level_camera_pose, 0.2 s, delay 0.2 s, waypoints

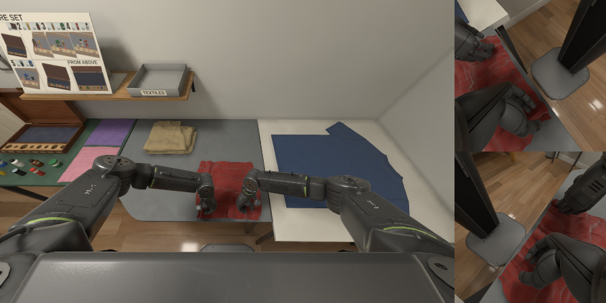R 101 746 189, 47 83 -29, -88 47 -7, 22, tips 13 22 104, 18 56 105, 3 57 105, -10 59 103, -23 58 92. L -115 746 186, -60 77 -20, -80 -60 6, 22, tips 13 -22 104, 18 -56 105, 3 -58 106, -11 -57 102, -23 -59 92. Base. Head 0 54. Camera 795, 0 81 58, 100 0 0
R525687297547583471412547493022t500500500i500500500m500500500r500500500l500500500 L471687296440577480420440506022t500500500i500500500m500500500r500500500l500500500 B500500500 E500500

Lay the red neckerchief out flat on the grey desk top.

R530678296539589475409540500022t500500501r500499499 L466678295448583481415447500022m500501499
